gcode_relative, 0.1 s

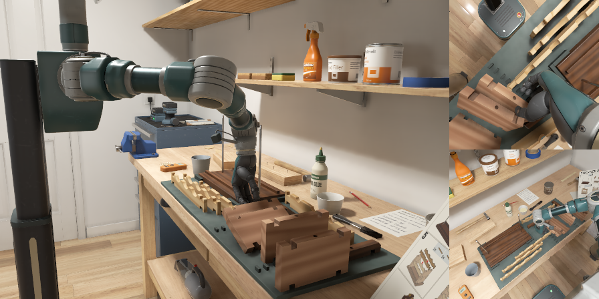R 485 -273 82, 7 -75 -65, -12 64 -76, 36, tips 15 21 125, 21 72 126, 4 72 125, -12 73 122, -27 75 109. Base. Camera -15 -1171 448, 41 89 -21, 91 -42 1

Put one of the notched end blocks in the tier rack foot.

G91 G1 X-0.1 Y-2.3 Z-1.7 A0.0 B0.0 C0.0 S36.2
